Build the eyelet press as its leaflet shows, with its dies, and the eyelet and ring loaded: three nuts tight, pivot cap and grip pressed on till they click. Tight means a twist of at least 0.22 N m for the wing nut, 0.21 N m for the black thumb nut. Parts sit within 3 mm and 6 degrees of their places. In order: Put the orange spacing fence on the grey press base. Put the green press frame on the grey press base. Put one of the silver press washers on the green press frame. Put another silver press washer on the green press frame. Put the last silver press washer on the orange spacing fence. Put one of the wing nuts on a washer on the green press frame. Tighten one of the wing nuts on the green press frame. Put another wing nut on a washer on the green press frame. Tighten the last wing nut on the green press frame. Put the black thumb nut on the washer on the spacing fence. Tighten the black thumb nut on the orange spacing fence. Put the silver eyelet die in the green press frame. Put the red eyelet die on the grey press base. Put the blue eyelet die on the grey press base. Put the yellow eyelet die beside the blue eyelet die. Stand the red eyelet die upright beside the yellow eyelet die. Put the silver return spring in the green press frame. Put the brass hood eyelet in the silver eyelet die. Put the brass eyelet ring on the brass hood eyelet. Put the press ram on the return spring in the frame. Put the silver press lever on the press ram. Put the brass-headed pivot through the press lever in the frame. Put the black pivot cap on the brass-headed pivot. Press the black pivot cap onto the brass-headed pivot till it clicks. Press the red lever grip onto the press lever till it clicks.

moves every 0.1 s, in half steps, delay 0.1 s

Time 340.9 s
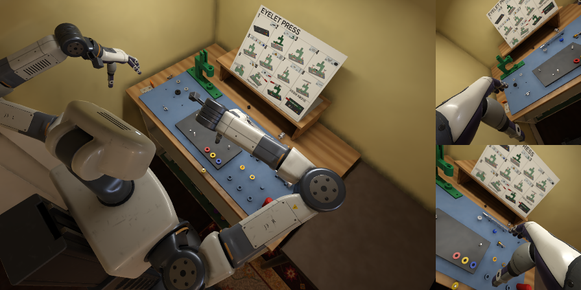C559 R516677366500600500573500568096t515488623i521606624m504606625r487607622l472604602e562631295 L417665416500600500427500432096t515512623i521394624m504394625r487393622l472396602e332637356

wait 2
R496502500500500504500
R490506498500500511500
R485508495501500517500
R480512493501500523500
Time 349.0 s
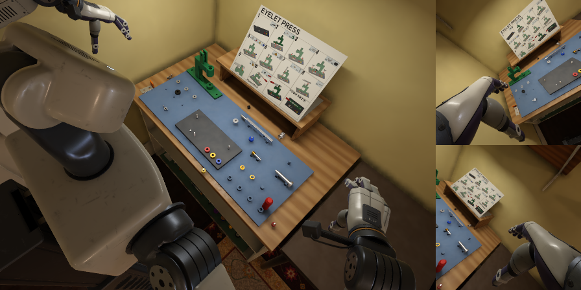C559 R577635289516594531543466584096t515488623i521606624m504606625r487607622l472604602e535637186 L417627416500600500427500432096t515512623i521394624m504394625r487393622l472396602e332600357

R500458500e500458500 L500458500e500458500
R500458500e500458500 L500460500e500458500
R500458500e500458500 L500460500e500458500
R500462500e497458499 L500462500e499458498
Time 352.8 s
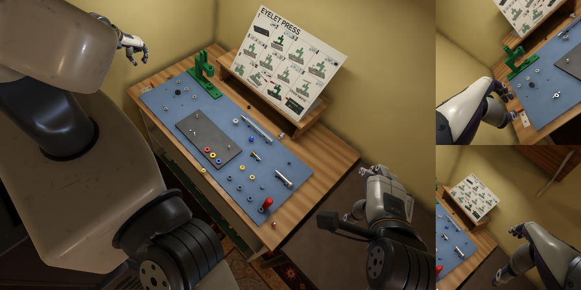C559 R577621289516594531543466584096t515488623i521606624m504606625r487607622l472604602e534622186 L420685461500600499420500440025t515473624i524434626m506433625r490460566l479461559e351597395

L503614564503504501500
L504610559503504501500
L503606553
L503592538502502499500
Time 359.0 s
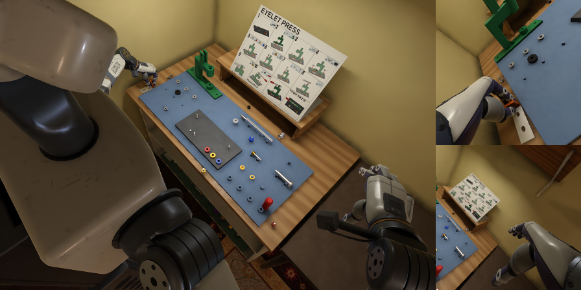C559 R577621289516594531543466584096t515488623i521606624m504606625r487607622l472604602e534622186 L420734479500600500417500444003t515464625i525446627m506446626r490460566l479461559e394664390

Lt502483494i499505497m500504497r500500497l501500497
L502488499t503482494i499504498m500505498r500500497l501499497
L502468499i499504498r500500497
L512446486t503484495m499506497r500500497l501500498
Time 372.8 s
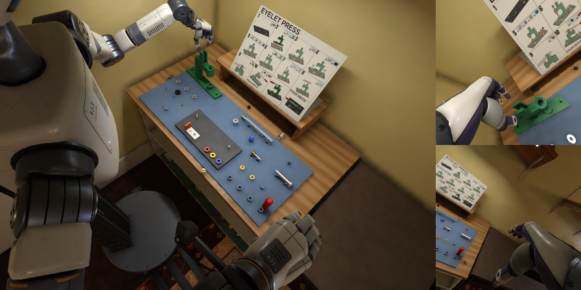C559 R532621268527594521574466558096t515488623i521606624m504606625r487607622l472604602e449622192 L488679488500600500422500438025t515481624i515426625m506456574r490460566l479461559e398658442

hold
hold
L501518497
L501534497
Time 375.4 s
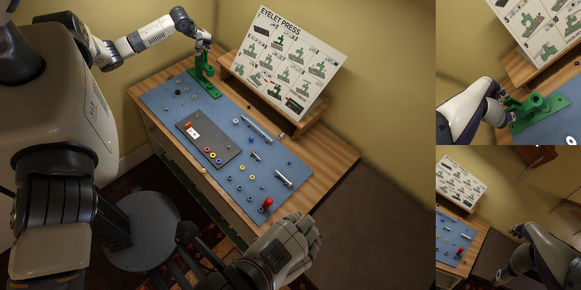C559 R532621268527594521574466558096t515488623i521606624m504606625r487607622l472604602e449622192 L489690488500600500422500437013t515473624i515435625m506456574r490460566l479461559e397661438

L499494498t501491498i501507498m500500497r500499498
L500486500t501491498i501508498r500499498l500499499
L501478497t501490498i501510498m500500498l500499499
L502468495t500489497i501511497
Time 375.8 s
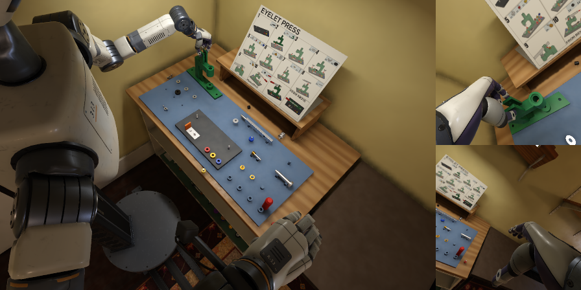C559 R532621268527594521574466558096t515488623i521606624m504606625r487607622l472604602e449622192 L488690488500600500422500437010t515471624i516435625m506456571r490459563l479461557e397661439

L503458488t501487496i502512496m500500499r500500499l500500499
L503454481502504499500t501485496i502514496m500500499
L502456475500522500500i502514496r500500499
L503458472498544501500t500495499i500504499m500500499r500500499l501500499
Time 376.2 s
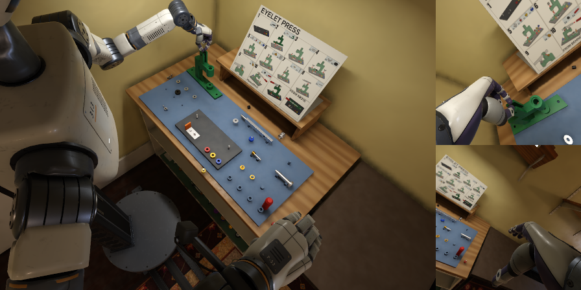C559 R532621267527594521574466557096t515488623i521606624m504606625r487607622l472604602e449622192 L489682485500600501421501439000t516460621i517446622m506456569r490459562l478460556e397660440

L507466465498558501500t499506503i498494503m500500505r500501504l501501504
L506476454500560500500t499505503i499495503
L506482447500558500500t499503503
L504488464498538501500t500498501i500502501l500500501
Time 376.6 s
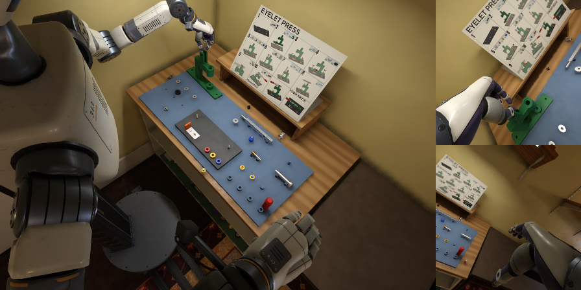C559 R532621268527594521574466558096t515488623i521606624m504606625r487607622l472604602e449622192 L490676479500600501405500467000t515463623i516442625m506457573r490460565l479461559e395655444

Lt500495500
L502502499497502499500t500494500i500504500
Li501505500
Lt500497500i501505500
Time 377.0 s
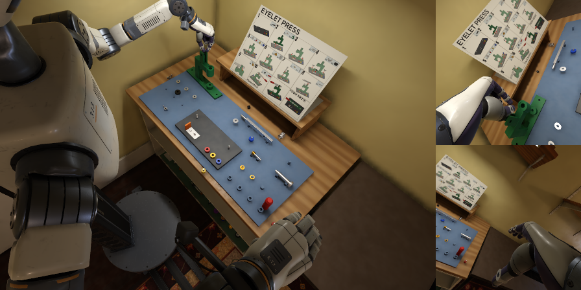C559 R532621268527594521574466558096t515488623i521606624m504606625r487607622l472604602e449622192 L491674474500600500401500484000t515459625i516445626m506456574r490460566l479461560e394653446

Lt501490497i502509497l500500499
L499500507500494500500t501489496i501510496m500500499r500500499
L496500526500478500500t501501499i500498499
L493502544500460500500t500517500i498484500m500501500r500499500
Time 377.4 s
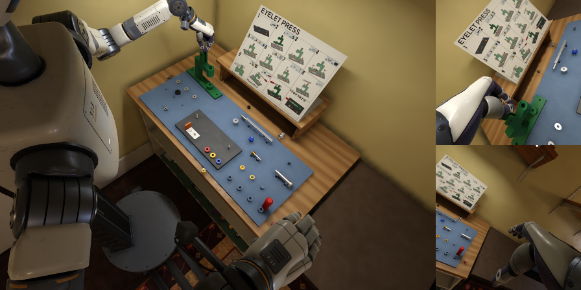C559 R532621267527594521574466557096t515488623i521606624m504606625r487607622l472604602e449622192 L491674475500600500402500481000t515457624i516447626m506456574r490460565l479461559e394654445

L492506553500444500500t500526500i499477500m500500501r500500501l500500501
L492512553502440499500t500522500
L495524544503448501500
L497528528501464502500
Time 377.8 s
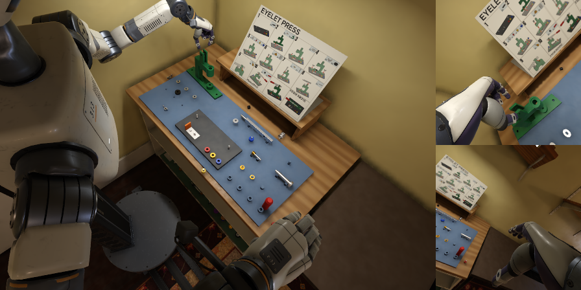C559 R532621268527594521574466558096t515488623i521606624m504606625r487607622l472604602e449622192 L489676485501600500415501447025t515481624i515425626m506456574r490460566l478461560e395655444

L497520514501482502500
hold
hold
L499500498
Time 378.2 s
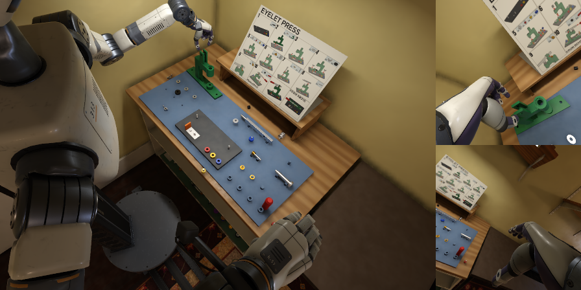C559 R532621268527594521574466558096t515488623i521606624m504606625r487607622l472604602e449622192 L488679488500600500422500438028t515483624i515423625m506456574r490460566l478461560e397657443

L499502498500500500500
L501514497
L502530499500498500500
L500542500
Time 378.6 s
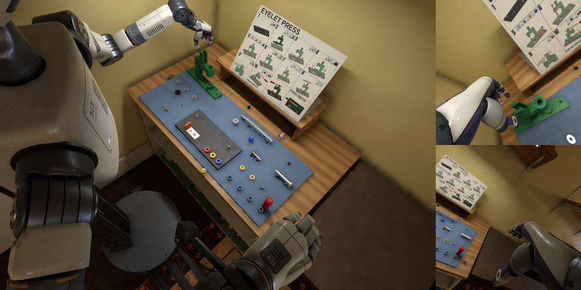C559 R532621267527594521574466558096t515488623i521606624m504606625r487607622l472604602e449622192 L488681488500600500422500438028t515483624i515423625m506456574r490460566l478461560e397657442

L500544500
L500536500
L499528498
L500516500
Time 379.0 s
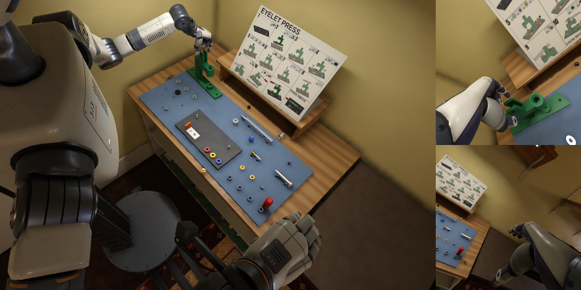C559 R532621268527594521574466558096t515488623i521606624m504606625r487607622l472604602e449622192 L488688488500600500422500437028t515483624i515423625m506456574r490460566l478461560e396660440

hold
L500500500
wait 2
Lt500494500i500505500
hold
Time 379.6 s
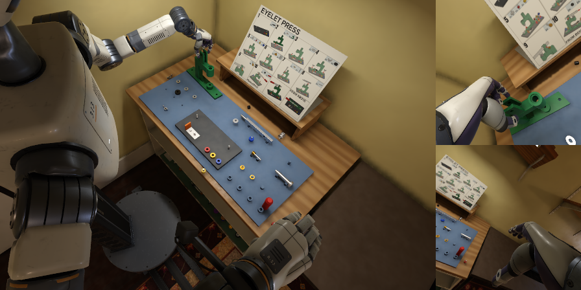C559 R532621268527594521574466558096t515488623i521606624m504606625r487607622l472604602e449622192 L488690487500600500422500437028t515483624i515424625m506456574r490460566l478461560e396661439

Li500505500
Lt500496500i500505500
Lt500497500i500505500
Lt500497500i500505500
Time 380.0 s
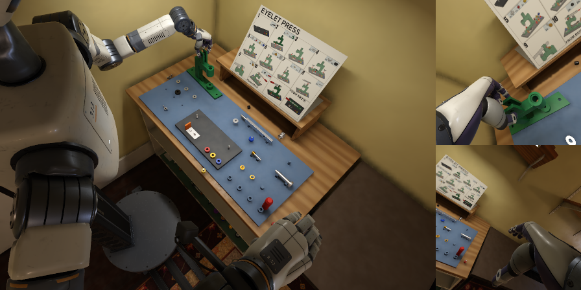C559 R532621268527594521574466558096t515488623i521606624m504606625r487607622l472604602e449622192 L488690487500600500422500437018t515476624i516430626m506456574r490460566l478461560e396661439

Lt500496500i500505500
Lt500496500i500506500
Lt500496500i500501500
Li500505498
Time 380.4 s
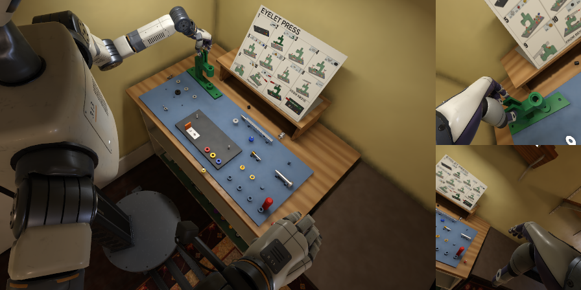C559 R532621268527594521574466558096t515488623i521606624m504606625r487607622l472604602e449622192 L488690488500600500422500437013t515473625i515434626m506456574r490460566l478461560e396661439

Lt502483495i503520493m500500498r500499498l501499498
Lt503469488i505533486m500500497r500500497
L500498500t504463483i507537482m500500497l501500497
L499492498m500500497r500500497l500500497
L501484497t504464483m500500497r500500497
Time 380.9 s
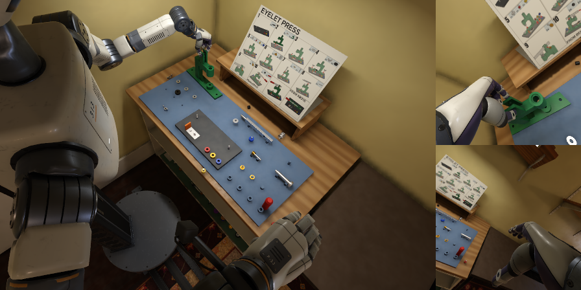C559 R532621268527594521574466558096t515488623i521606624m504606625r487607622l472604602e449622192 L488690488500600500422500437008t516470624i516438625m506456572r490460563l479461557e396660439

L500474496m500500497r500500497l500500498
L501464493m500500497r500500497l501499498
L503450486
L504436479501508497500i507535482m500500497r500499497l500499498
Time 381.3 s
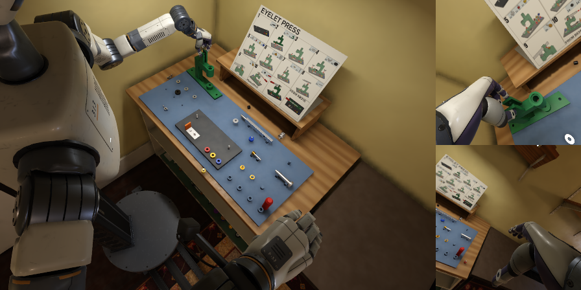C559 R532621269527594521574466558096t515488623i521606624m504606625r487607622l472604602e449622192 L488689487499600499422499437008t516470624i515438625m506456568r491460560l479460554e396660440

L503428472501528497500
L505422465501548497500m500500497l500500498
L505436456502558499500m500500497r499499499l500499498
L505452446500562500500
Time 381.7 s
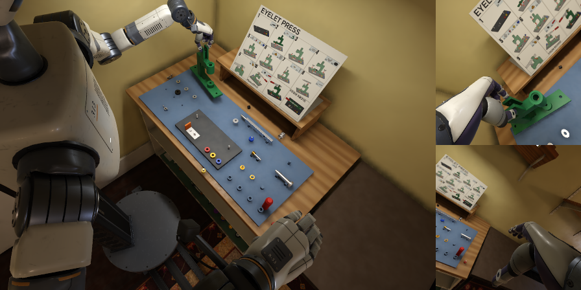C559 R532621268527594521574466558096t515488623i521606624m504606625r487607622l472604602e449622192 L490678482500600500411500455008t516470624i516438625m507456565r491459557l479459552e395657443

L505464441500562500500
L508466438499564498500m500499499r500499499
L509472433499564498500
L508482431497562499500
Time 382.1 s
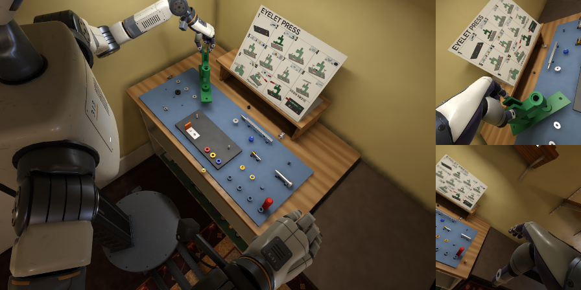C559 R532621268527594521574466558096t515488623i521606624m504606625r487607622l472604602e449622192 L491674473500600501400500491008t516470624i516438625m507456563r490458557l478458551e394652447

L508486431498562501500
L509488433500562500500e529500503
L508486436499562498500e534502503
L508486436497562499500e538500503
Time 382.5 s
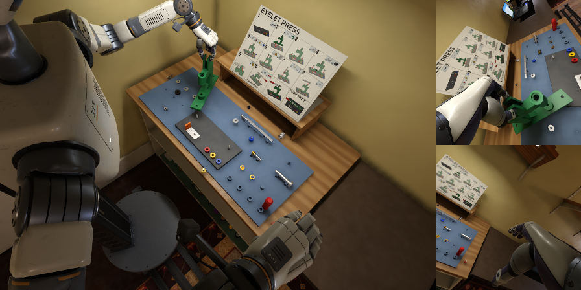C559 R532621268527594521574466558096t515488623i521606624m504606625r487607622l472604602e449622192 L494674458500600501408500538009t516470624i516438625m507455562r490458556l478458551e397651448

L508484436498562501500e542494506
L508484438500562500500e545494505
L508484436500562500500e548496501
L506484437500562500500e552496500
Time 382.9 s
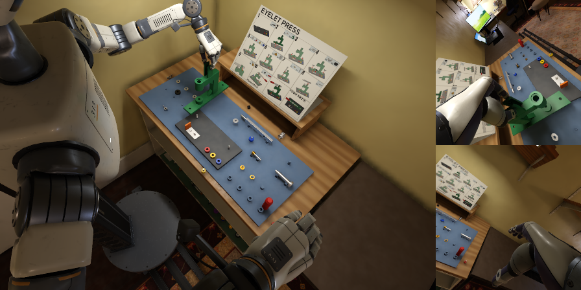C559 R532621268527594521574466558096t515488623i521606624m504606625r487607622l472604602e449622192 L495674448500600500428500569008t516470624i516438625m507455562r490458556l478458551e405651449

L508482436500562500500e557496495
L508482438500564500500e559496495
L508480438498562501500e556480504
L508480436498562501500e552464515
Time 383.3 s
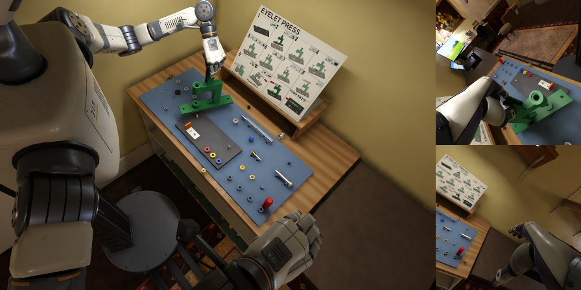C559 R532621268527594521574466558096t515488623i521606624m504606625r487607622l472604602e449622192 L498674435501600500469500595009t516470624i516438625m507455562r490458556l478458551e416650448

L508476436500562500500e554458514
L509476433500562500500e557458511
L508474431500562500500e562454508
L509476433500562500500e563450506
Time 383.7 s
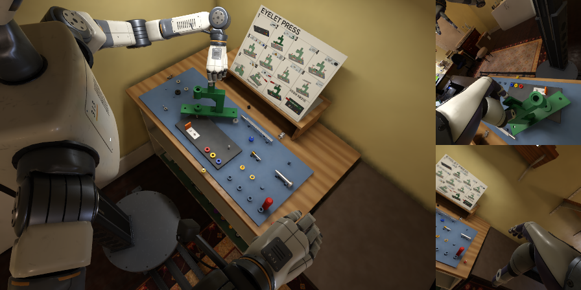C559 R532621268527594521574466558096t515488623i521606624m504606625r487607622l472604602e449622192 L500673422500600500511500599009t516470624i516438625m507455562r490458556l478458551e426644450

L507480440500562500500e564450501
L507484445500560500500e564450497
L506482447500560500500e564450492
L506482452499558498500e563450489
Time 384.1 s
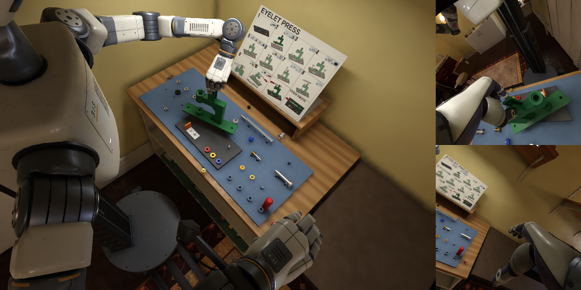C559 R532621268527594521574466558096t515488623i521606624m504606625r487607622l472604602e449622192 L501672411500600500551500586009t516470624i516438625m507455562r490458556l478458551e439635450

L504494464500546500500e550456490
L503502472500532500500e535472490
L502498480e522478495
L500490485e511484500
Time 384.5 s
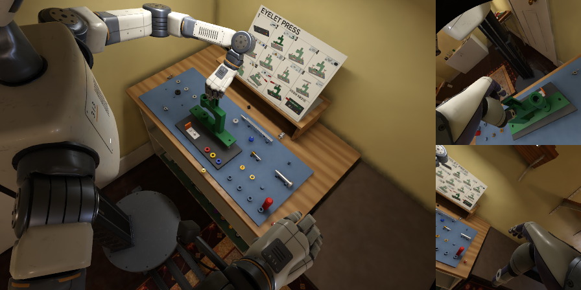C559 R532621268527594521574466558096t515488623i521606624m504606625r487607622l472604602e449622192 L503674404500600500574500568009t516470624i516438625m507455562r490458556l478458551e449628448

L499492492500500500500e505484502
L496496495e503492501
L498494496e501492502
Le501494502
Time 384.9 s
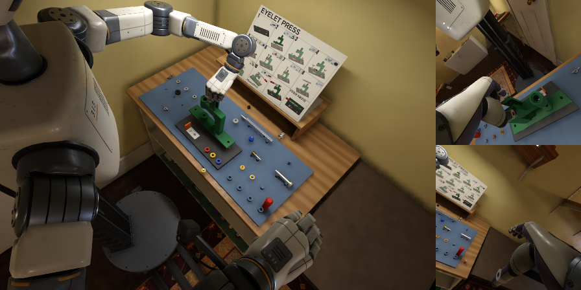C559 R532621268527594521574466558096t515488623i521606624m504606625r487607622l472604602e449622192 L503676403500600500574500567009t516470624i516438625m507455562r490458556l478458551e450626448

hold
hold
hold
hold
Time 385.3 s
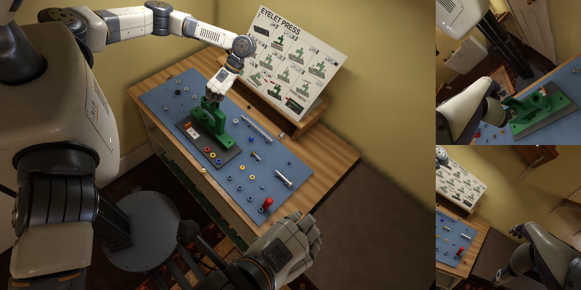C559 R532621268527594521574466558096t515488623i521606624m504606625r487607622l472604602e449622192 L503676403500600500574500567009t516470624i516438625m507455562r490458556l478458551e450626448

L497484497
L494482496
hold
hold
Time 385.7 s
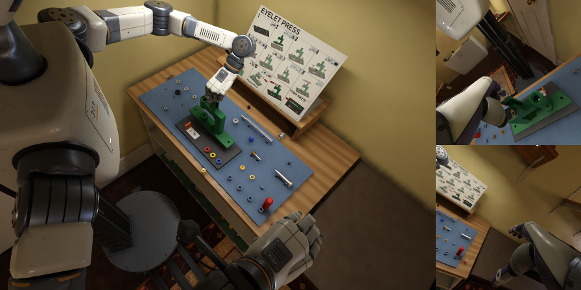C559 R532621268527594521574466558096t515488623i521606624m504606625r487607622l472604602e449622192 L503676403500600500574500567009t516470624i516438625m507455562r490458556l478458551e450626448

hold
L498488496
L498490496
L498492496
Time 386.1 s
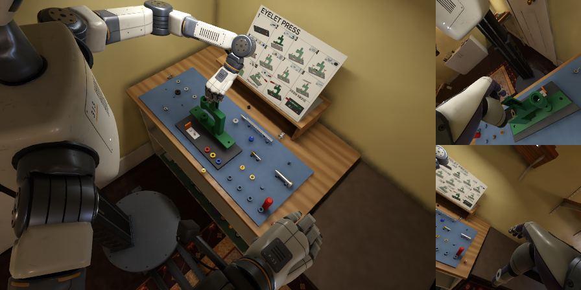C559 R532621268527594521574466558096t515488623i521606624m504606625r487607622l472604602e449622192 L503676403500600500574500567009t516470624i516438625m507455562r490458556l478458551e450626448

L497492499500502500500
L497492499
L497492499
L498492496
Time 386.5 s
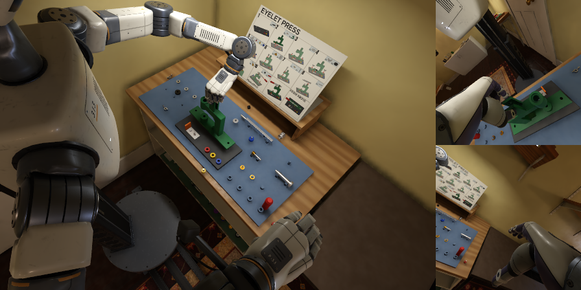C559 R532621268527594521574466558096t515488623i521606624m504606625r487607622l472604602e449622192 L503677403500600500575500567009t516470624i516438625m507455562r490458556l478458551e450626448

L498492496
L497492497
L497492497
L497492499
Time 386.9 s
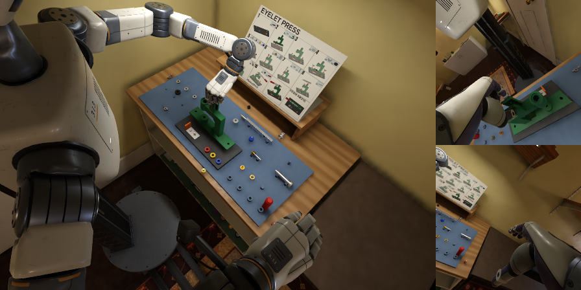C559 R532621268527594521574466558096t515488623i521606624m504606625r487607622l472604602e449622192 L503678402500600500575500567009t516470624i516438625m507455562r490458556l478458551e450627447

L500490500
L497490499
L496490495
hold
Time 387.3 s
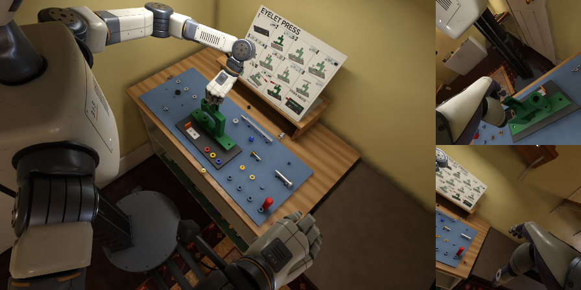C559 R532621268527594521574466558096t515488623i521606624m504606625r487607622l472604602e449622192 L503679403500600500575500567009t516470624i516438625m507455562r490458556l478458551e450627447

L496488495
L499486498
L501488502
hold
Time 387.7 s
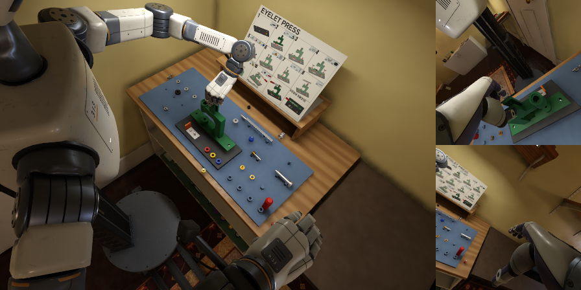C559 R532621268527594521574466558096t515488623i521606624m504606625r487607622l472604602e449622192 L503680402500600500575500567009t516470624i516438625m507455562r490458556l478458551e450627447

hold
L496488495
L493490494
L494492496
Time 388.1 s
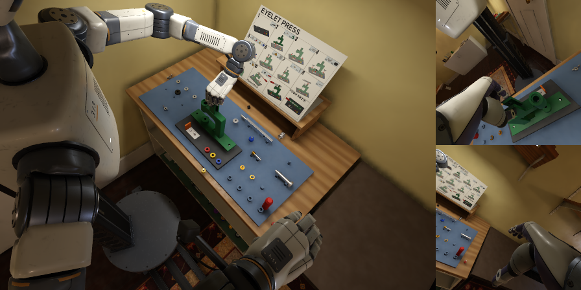C559 R532621268527594521574466558096t515488623i521606624m504606625r487607622l472604602e449622192 L503680402500600500575500567009t516470624i516438625m507455562r490458556l478458551e450628447

L497490499
L499492498
L499492498500502500500e502498499
Le503494501
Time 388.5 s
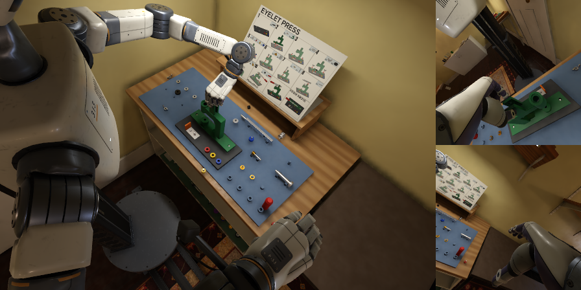C559 R532621268527594521574466558096t515488623i521606624m504606625r487607622l472604602e449622192 L503682402500600500575500567009t516470624i516438625m507455562r490458556l478458551e450628447

hold
hold
hold
L497494497
L497504499
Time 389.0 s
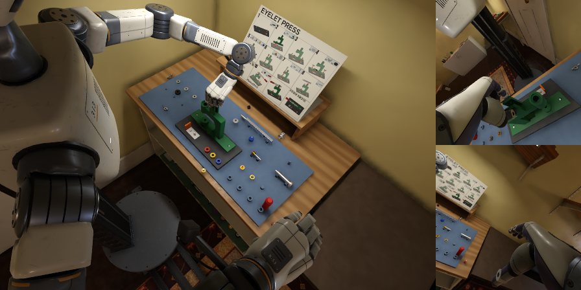C559 R532621268527594521574466558096t515488623i521606624m504606625r487607622l472604602e449622192 L503682402500600500575500566009t516470624i516438625m507455562r490458556l478458551e450628447

L497510499
L497506499499500498500
L497498497
hold
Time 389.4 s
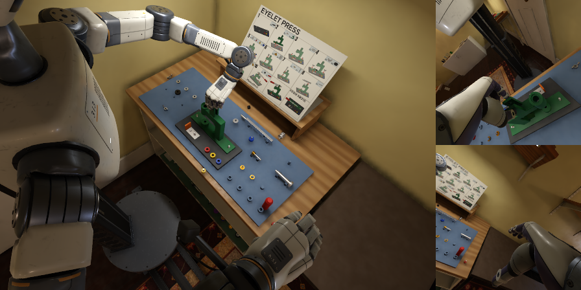C559 R532621268527594521574466558096t515488623i521606624m504606625r487607622l472604602e449622192 L503686403500600500575500566009t516470624i516438625m507455562r490458556l478458551e450630446

hold
hold
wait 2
L497498499t501481494i503519493
Lt500501500i500501500
